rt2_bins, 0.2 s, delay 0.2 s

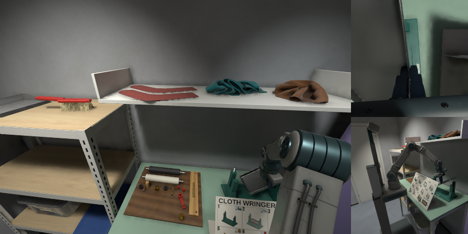R 538 -287 185, 3 -25 -97, -99 -12 0, 3. Base. Camera 15 161 806, 90 10 -42, 11 -99 0

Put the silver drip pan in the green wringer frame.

0 128 128 101 127 130 129 255 128 128 128
